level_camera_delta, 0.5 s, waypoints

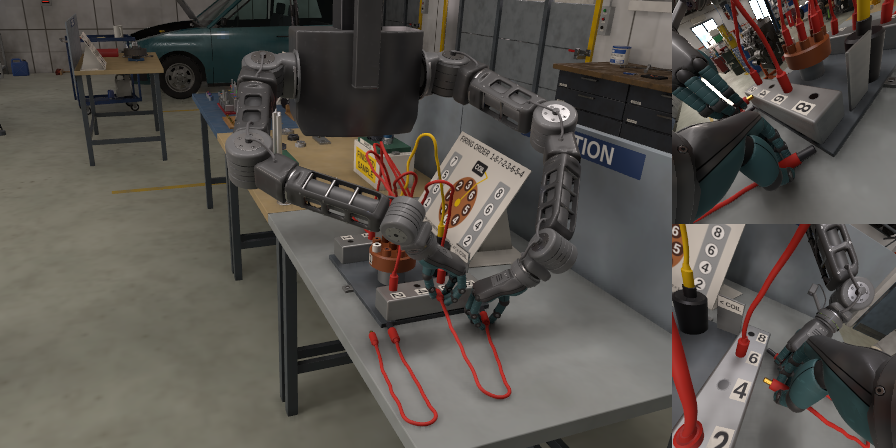R 232 610 1068, -3 99 15, 99 0 15, 10, tips 15 36 124, 20 61 126, 4 61 125, -13 57 122. L 346 684 1091, 2 99 14, 100 0 -9, 12, tips 16 -34 124, 21 -61 125, 4 -61 124, -12 -57 122. Base. Camera 1500, 1 39 92, 100 -2 0

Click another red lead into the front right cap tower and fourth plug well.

R490470485496492491490t502522491i500486495m500495498r500498499 L490460495480521505488t502478492i499514495m500506498r500502500 B500500500
